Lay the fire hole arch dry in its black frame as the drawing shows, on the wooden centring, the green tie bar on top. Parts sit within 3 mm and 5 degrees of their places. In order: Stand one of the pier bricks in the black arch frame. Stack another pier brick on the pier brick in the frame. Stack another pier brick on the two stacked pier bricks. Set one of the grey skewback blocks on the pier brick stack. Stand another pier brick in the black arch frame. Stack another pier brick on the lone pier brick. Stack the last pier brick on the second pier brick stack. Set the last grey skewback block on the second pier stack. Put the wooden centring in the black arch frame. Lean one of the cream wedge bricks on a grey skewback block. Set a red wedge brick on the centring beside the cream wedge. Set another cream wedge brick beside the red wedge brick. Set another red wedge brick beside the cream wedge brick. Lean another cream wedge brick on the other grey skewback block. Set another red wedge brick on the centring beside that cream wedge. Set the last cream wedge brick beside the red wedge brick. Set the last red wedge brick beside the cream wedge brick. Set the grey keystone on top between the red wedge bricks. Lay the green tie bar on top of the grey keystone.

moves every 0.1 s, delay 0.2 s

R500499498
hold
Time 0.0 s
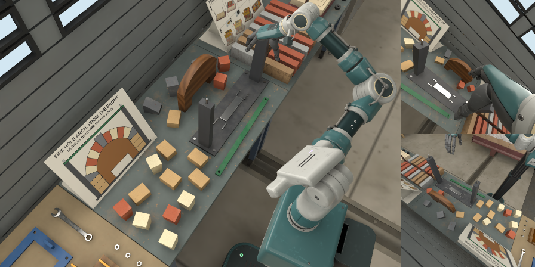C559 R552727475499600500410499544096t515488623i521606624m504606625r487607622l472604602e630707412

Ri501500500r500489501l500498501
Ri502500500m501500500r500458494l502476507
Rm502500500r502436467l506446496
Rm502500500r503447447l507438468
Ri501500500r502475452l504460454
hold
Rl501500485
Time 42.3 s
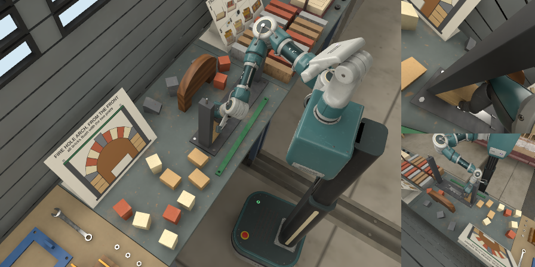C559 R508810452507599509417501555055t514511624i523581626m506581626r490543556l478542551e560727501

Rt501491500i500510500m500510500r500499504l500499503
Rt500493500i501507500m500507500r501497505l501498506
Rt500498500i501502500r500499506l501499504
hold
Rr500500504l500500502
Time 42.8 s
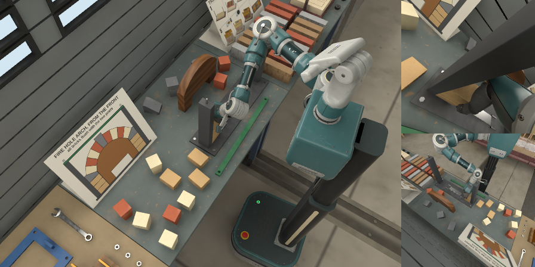C559 R508810452507599509417501555072t515503625i524590626m506590626r490540561l478540556e560727501

Rr500500502
Rr500500502l500500502
hold
R500499499r500500501l501500501
R501491499r500500501l501500501
R501480499
R502467504l500499501
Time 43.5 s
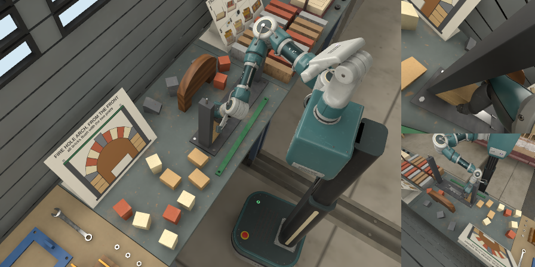C559 R508809452507599509417501555071t515504625i524590626m506590626r490540566l479540559e560727501

R503458510
R503453519498503501500e530468515
R501452526496506503500
R494454532494510505500
R487459536493512506500
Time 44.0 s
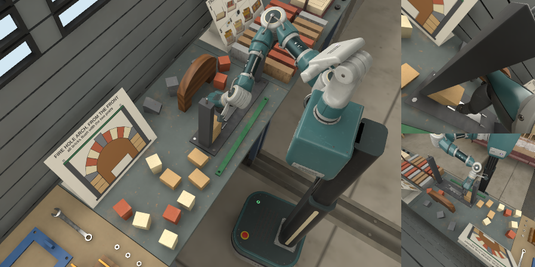C559 R509791457506600507418501557071t515504625i524589626m506590626r490540566l478539560e571714507

R476468536492514507500
R467477533492516508500e510495502
R460487528493517508500e494498498
R455494524494517508500e483501495
R454501520495517508500
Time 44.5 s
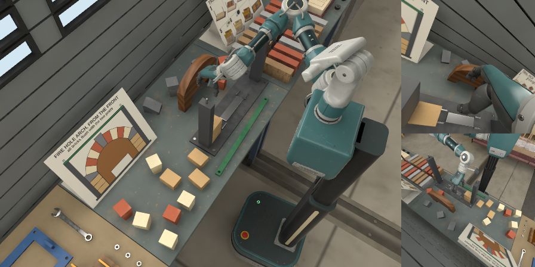C559 R498774475494600494434501575071t515504625i524589626m506590626r490540566l478539560e581710509

R454505517496517508500
R455510514497518508500
R456513511498518508500e462511483
R458517507499519507500
R460520504499519507500
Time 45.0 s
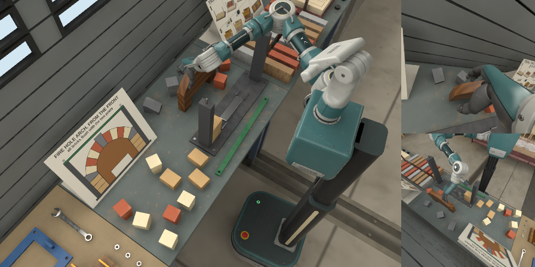C559 R474776485479597489459501591071t515504625i524589626m506590626r490540566l478539560e565715504

R463524502500519507500
R467527500500519506500
R470533498500519506500e464524469
R472538496501519506500e464527464
R477545496501518505500e468532462
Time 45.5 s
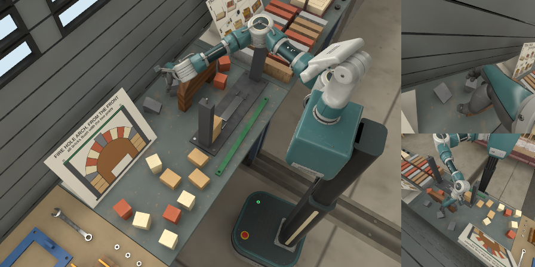C559 R454788488467594496491501600071t515504625i524589626m506590626r490540566l478539560e547725491

R482550495501517504500e471537459
R489548496501514504500e478535463
R494541496501510503500
R499525497501506502500
R501510498
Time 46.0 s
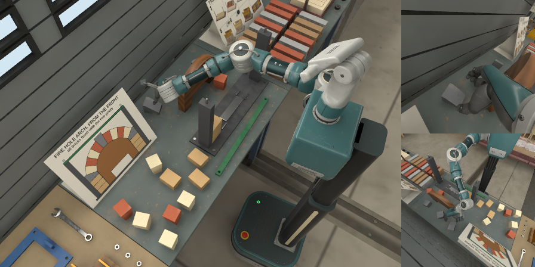C559 R444811487461592507520501598071t515504625i524589626m506590626r490540566l478539560e534740474

hold
hold
hold
R499511499
R498523500499500500500
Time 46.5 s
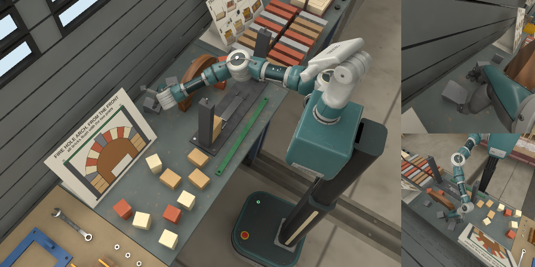C559 R444815487460591509523500597071t515504625i524589626m506590626r490540566l478539560e534742472

R497529499
R497525500
R498521499
R499516499
R500508499
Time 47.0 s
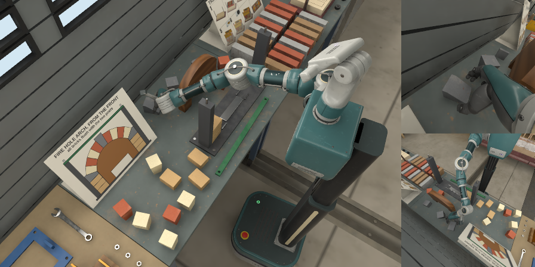C559 R443827488461592508523501597071t515504625i524589626m506590626r490540566l478539560e532750463

hold
R501499499
hold
hold
Rt500505500i500496500m500494500
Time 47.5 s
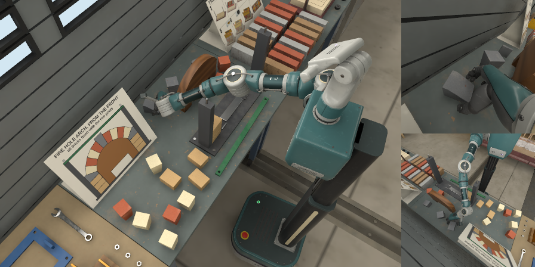C559 R442830488460591508523501597071t515504625i524589626m506590626r490540566l478539560e531752461

Rt500510500i500490500m500489500
Rt500511500i500490500m500488500
Rt500510500i500489500
Rt500510500i500504500m500503500
Rt501512499i499494499m500494498r500500499l500501499
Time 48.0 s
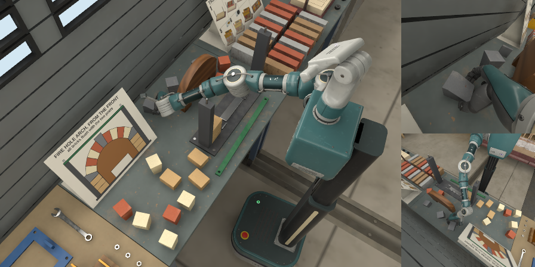C559 R442830488460591509524501597054t515512625i524581626m506580626r490540566l478539560e531752461

Rt502526495i498487498m500486496r500500497l501500497
Rt503534490i498477496m499477493
Rt503535490r500500497l501501497
Rt503537489i499477496m499477494r500500497l501501497
Ri499478496m500478494
Rm500479494r500500497l500500498
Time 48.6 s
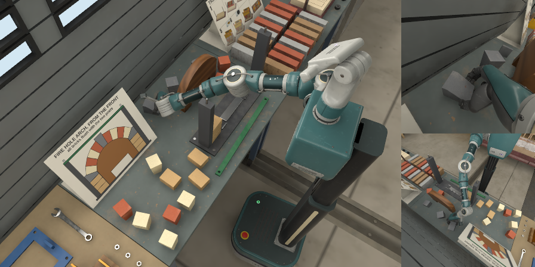C559 R442830488460591508523501597050t515515625i523580625m506579625r490540563l479540556e531752461

hold
Rt503539488i498480496r500501497l500500498
hold
hold
R502498498r500501498l500501499
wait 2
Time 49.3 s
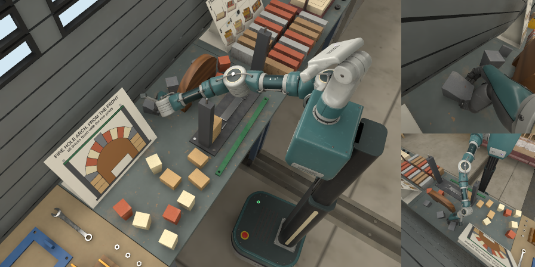C559 R442830488460591508524501597050t515514624i524579626m506579625r490541558l479540553e531752461

Rr499501499l500501499
hold
R502496499
R502487499
R502476500500499500500
R502463500500498499500e502476521
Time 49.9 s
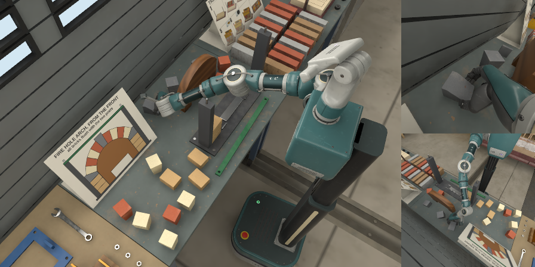C559 R442829488461591508523501597050t514514624i524579626m506579625r490542556l478542551e532751462

R504454499500496498500e504470526
R504447499500493497500e507466528
R505444500500489496500e510466529
R506443500500486494500e512466527
R508445500500484493500e514466525
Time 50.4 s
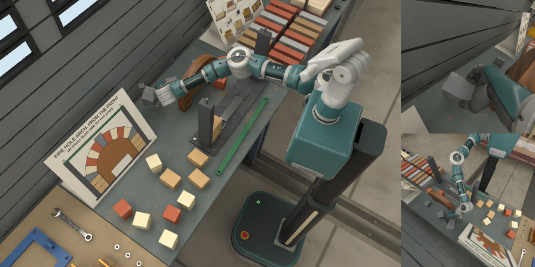C559 R444807488463593505514501599050t514514624i524579626m506579625r490542556l478542551e535736477

R508449500500483492500e512470520
R508453500500483492500e513471517
R510460499501483492500
R511467499502484493500
R508480499501489496500
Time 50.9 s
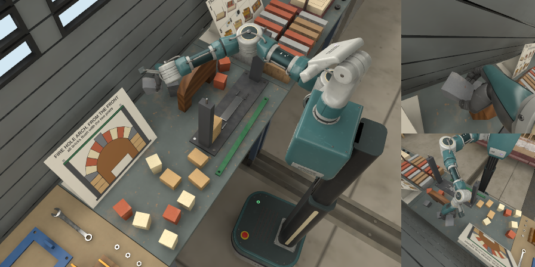C559 R448783488476597496485500599050t514514624i524579626m506579625r490542556l478542551e543721487

hold
hold
hold
hold
B499500500
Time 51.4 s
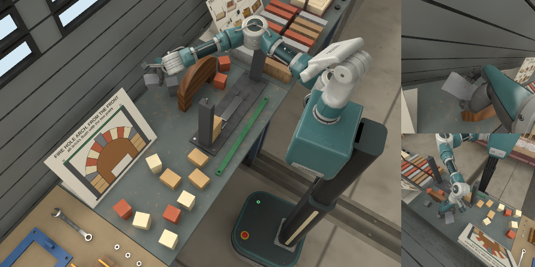C559 R450778488480598494475500597050t514514624i524579626m506579625r490542556l478542551e545718490

Rt505539488r500501499 B490501499
B475504499
B459506499
B452508500
B454507500
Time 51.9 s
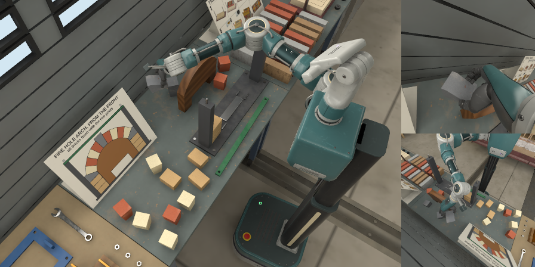C559 R456779484480598494475501597050t515514624i524579626m506579625r490543556l478542551e553718486

B466506500
B484502500
hold
hold
hold
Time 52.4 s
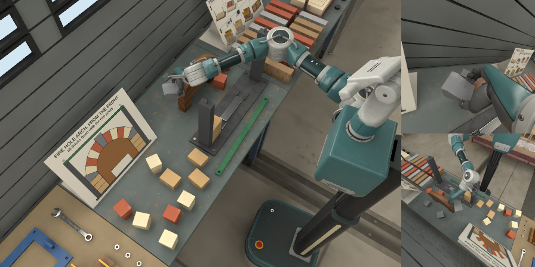C559 R469778475480598495475500597050t515514624i524579626m506579625r490543556l478542551e564718476

hold
hold
hold
hold
hold
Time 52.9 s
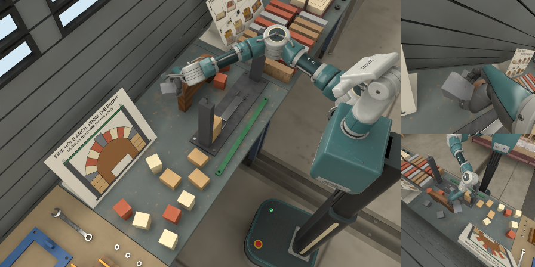C559 R469778476480598495475500597050t515514624i524579626m506579625r490543556l478542551e564718477

hold
hold
R515494492500498501500
R528490487500496501500
R532490488499490502500
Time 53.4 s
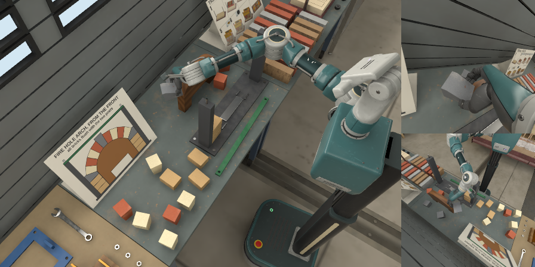C559 R470778475480598494475500597050t515514624i524579626m506579625r490543556l478542551e565718478

R528495493499485503500
R529503500498482503500
R534510503498482503500e544505526
R540516504498482503500e550507525
R545520500497482504500e552510522
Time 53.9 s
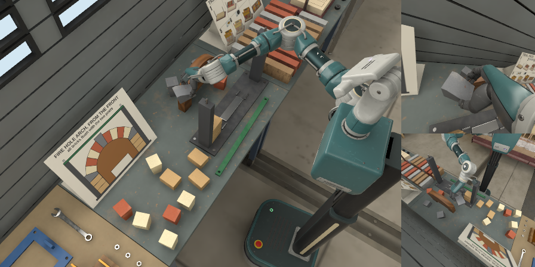C559 R485778473477597488452500588050t515514624i524579626m506579625r490543556l478542551e583718491

R547522494496482504500e554514519
R545519487496483505500t503538489e552511514
R539518475495484504500e541510509
R531514466495484504500e530509505
R521513464495486504500e519508503
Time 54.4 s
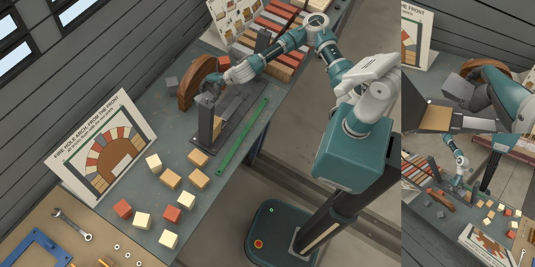C559 R507788469476594476428499570050t515514625i524579626m506579625r490543556l478542551e608723499

R514512471496489503500e511508501
R507507483497493502500
hold
hold
hold
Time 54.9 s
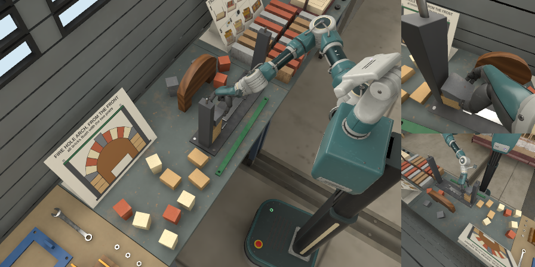C559 R513793457476591467418499557050t515514625i524579626m506579625r490543556l478542551e613726500

hold
hold
hold
R499499498
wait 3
R499504498494499503500
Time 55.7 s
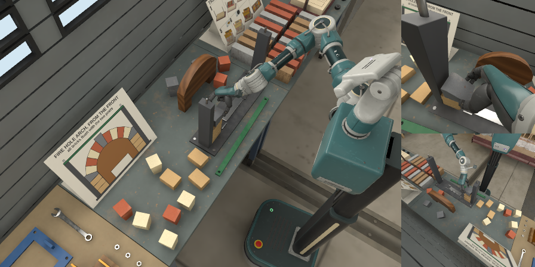C559 R513793457476591467418500557050t515514625i524579626m506579625r490543556l478542551e613726500

R496509497490498506500
R496511497490499507500
R496508495494499505500
R498506494
R498504495499500501500
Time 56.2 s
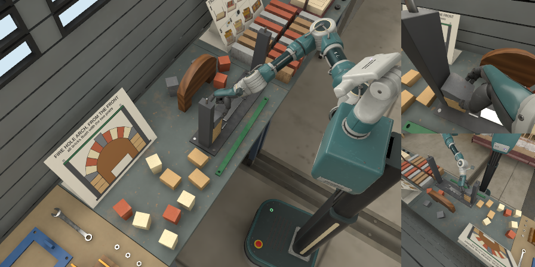C559 R511797456471585456417500555050t515514625i524579626m506579625r490543556l478542551e615730500

R499503496
R499502496
hold
hold
R500499499
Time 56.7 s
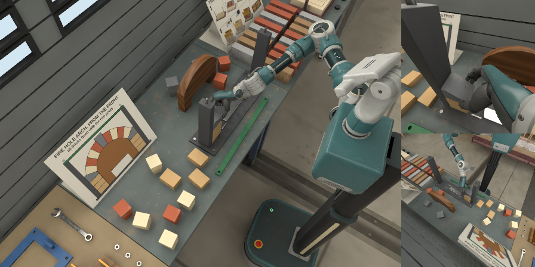C559 R510798455470584455417500556050t515514624i524579625m506579625r490543556l478542551e614732499

hold
hold
Rt503539488m500481495
R501499499
hold
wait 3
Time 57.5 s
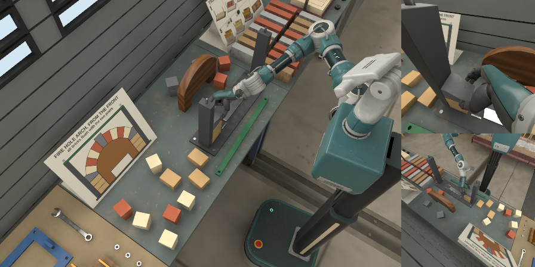C559 R510798455470584455417500555050t514514624i524579625m506579625r490543556l478542551e614731499

Rt501521496i499490498m500490498
Rt500499500i500499500m500499500
Ri500501500m500501500
Rt500499500i500502500m500502500
R501500498t500499500i500502500m500502500
Rt500499500i500503500m500503500
Rt501492500i500508500m500508500r500498504l500499503
Rt501492500i500510500m500510500r500499504
Ri500506500m500507500r500498507l501498506
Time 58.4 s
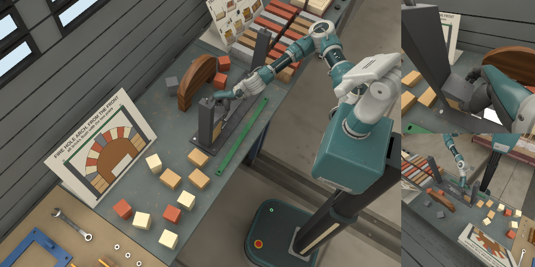C559 R510798455470584455417500555057t514510624i524583626m506582625r490543556l478542551e614731499

Rt500498500i500501500m500502500l500499503
Rm500499500r500500504l500500503
Rt500501500r500500502l500500502
Rr500500502
hold
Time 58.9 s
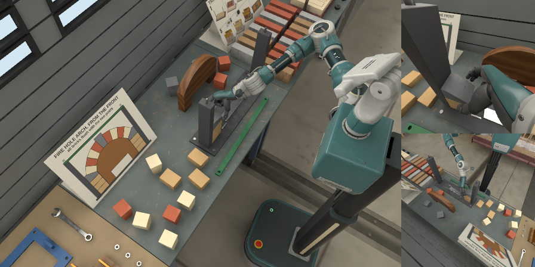C559 R510798455470584455417500555071t515503624i524589626m506590625r490541564l478540558e614731499

Rr500500502l501500501
R500498498
R501490498
R503479498l500499501
R505466501r500499500
R507456502
R508449500
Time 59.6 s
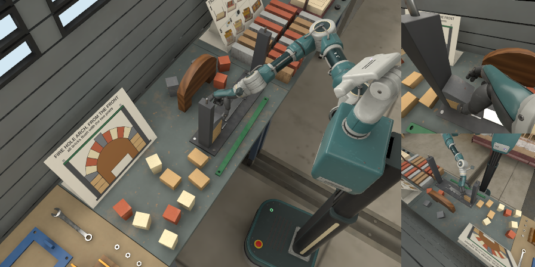C559 R511793455470584455417500555070t515504624i524589626m506589625r490541566l479539559e617728500

R509446497
R510445491502497499500
R510445486503494498500e507475499
R510447479505491497500
R509451473506488497500
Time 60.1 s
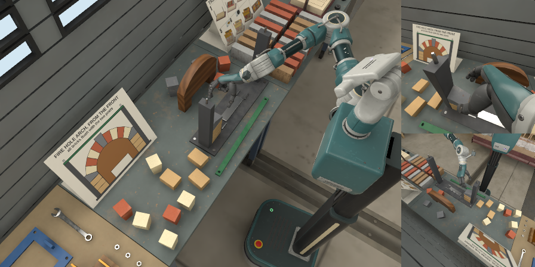C559 R515767454471585456415499553070t515504624i524589626m506589625r490540566l478539560e623717500

R507459465507485496500
R504468460508483496500
R500480458509483497500
R497490459509483497500e468481493
R493499461509483498500e464484490
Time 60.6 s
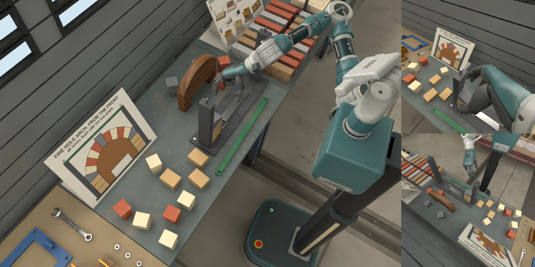C559 R519746439486591461405499532070t515504624i524589626m506589625r490540566l478539560e614707499

R489505463510483498500e462486489
R486512465510483499500
R484515467511483500500
R482520469511484500500
R481522470511484501500
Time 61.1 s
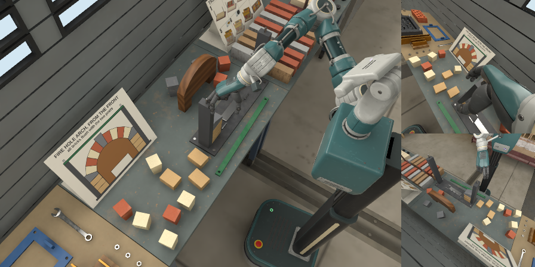C559 R514748421499597475400500502070t515504624i524589626m506589625r490540566l478539560e593700492

R479526471511484502500
R478527473511485503500e463504479
R476530475512485503500e464504477
R475531476512485504500
R474533477512485505500
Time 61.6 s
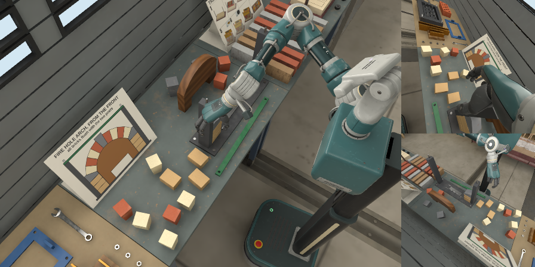C559 R503761408501600495403500475070t515504624i524589626m506589625r490540566l478539560e573701482

R472534480511485506500
R471535481511485506500
R470537483511485507500e473517473
R470538483511486508500
R469539485511486508500
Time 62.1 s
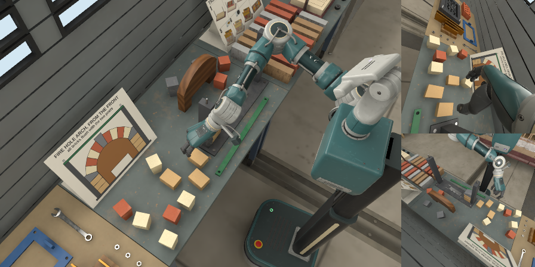C559 R488778399492599515413500450070t515504624i524589626m506589625r490540566l478539560e557709468

R470542487510486509500
R470543489510485510500
R473546490509486510500
R476546491509486510500e489533477
R484544494507488509500e493532482
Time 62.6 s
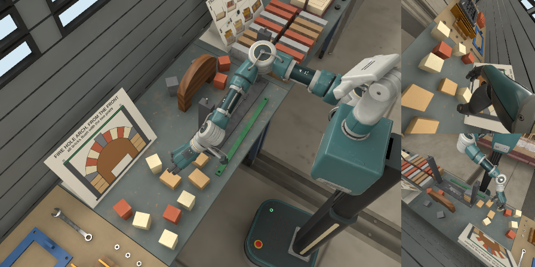C559 R472799393473592528428500430070t515504624i524589626m506589625r490540566l478539560e547723455

R491536497506490508500
R498522499503495505500
R500508500
hold
hold
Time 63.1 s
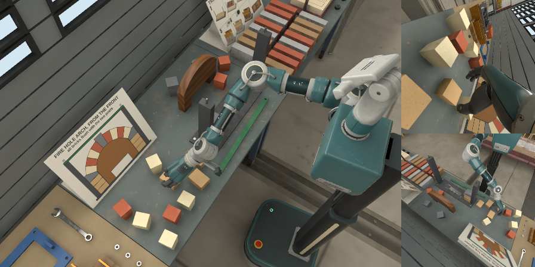C559 R465816391458585532440500420070t515504624i524589626m506589625r490540566l478539560e546734450

hold
R500510503
R499521506499500500500
R498527506
R497525504
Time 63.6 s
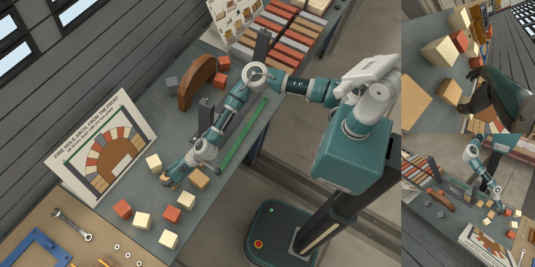C559 R465819392458585532440500420070t515504624i524589626m506589625r490540566l478539560e546737450

R497521501
R498516501
R500508500
R501503500
hold
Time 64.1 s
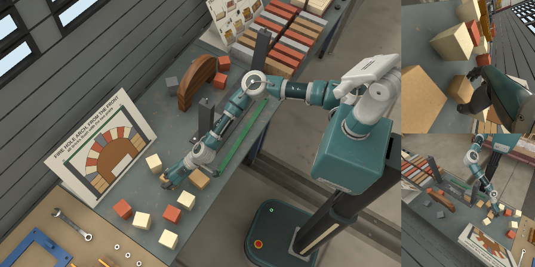C559 R463830394458585531440499420070t515504624i524589626m506589625r490540566l478539560e547745448

hold
hold
Rt500506500i500495500m500494500
Rt500511500i500490500m500489500
Rt500512500i500489500m500488500
Rt500511500i500489500m500488500
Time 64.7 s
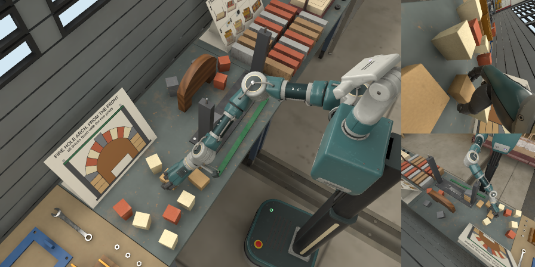C559 R463830394458585531440499420061t515509624i524585626m506584625r490540566l478539560e547745448

Rt500501500i500500499m500499500
Rt501513498i499495499m500494498r500501499l501501499
Rt502529494i498488498m499488496r500500497l501500497
Rt503539489i498481497m499482494
Rt503537490r500500497l501500497
Rt503539489i499479496m500479494r500500497l501501497
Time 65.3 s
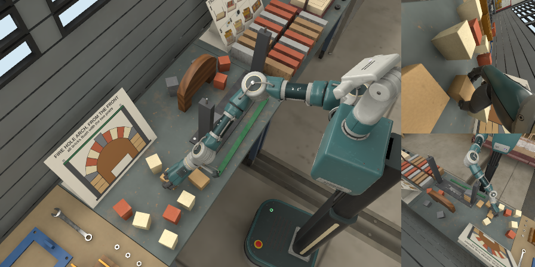C559 R463830394458585531440499420050t515514624i523580625m506580625r490540564l479539558e547745448

hold
Rr500500497l500500498
Rr500501497l500500498
R501497499
R501488500
R500475501t503539488r500501498l500501498e496477505
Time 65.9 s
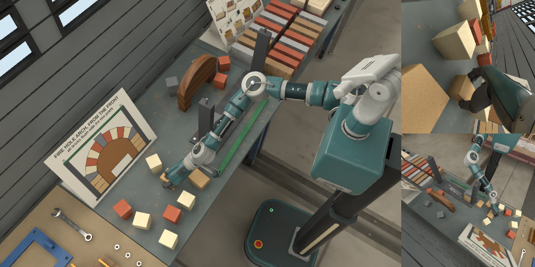C559 R463830394458585531440499420050t515514624i524579625m507579625r490540559l479540553e547745448

R501460503
R502450505
R503445510500502500500m498480494r500501499l500501499
R502443515500504500500
R503444521500508499500
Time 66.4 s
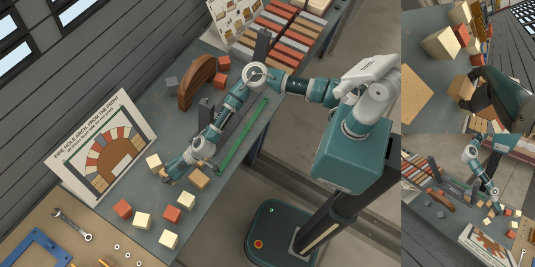C559 R463813396457585531440499420050t515514624i525579625m507579625r490541557l478541551e547729454

R503446526501511499500e510456515
R504451533501514500500e512462515
R504455537500516500500e514466515
R505461543500518500500e516472516
R504464546500518500500
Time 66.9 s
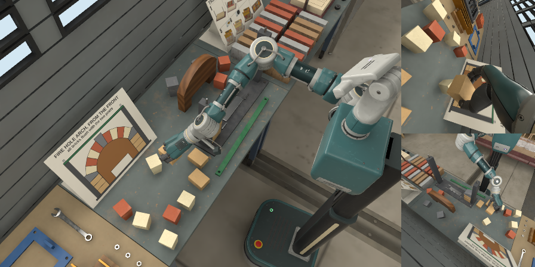C559 R465787409463585538427499431050t515515624i524579625m506579625r490542556l478541551e553710463

R505472550500518500500
R506477552500518499500
R506483552501516499500e517491516
R505488547501513500500e516493514
R504494529501508500500e509497508
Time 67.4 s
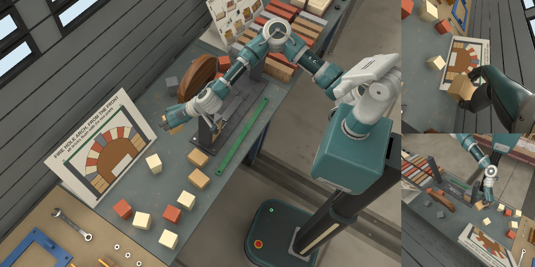C559 R468772435478586546410500457050t515515624i524579625m506579625r490542556l478541551e563701472

R502497511e503500503
Re500500500
hold
hold
hold
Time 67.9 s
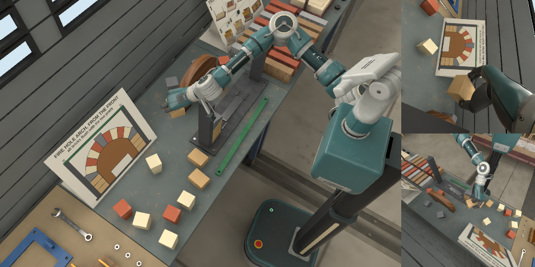C559 R469770446482585549406500466050t515515624i524579625m506579625r490542556l478541551e565700475

hold
R501494498e499495499
R501485498e499487500
R501476497e499479500
R501472498e500475500
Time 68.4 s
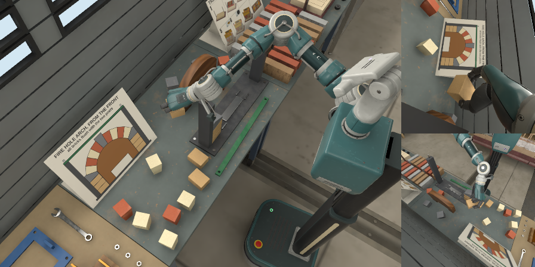C559 R469768446482585549406500466050t515515624i524579625m506579625r490542556l478541551e565698475

R501471498e500475499
R500473499e500477500
R501479498e499480500
R501488498e498486499
hold
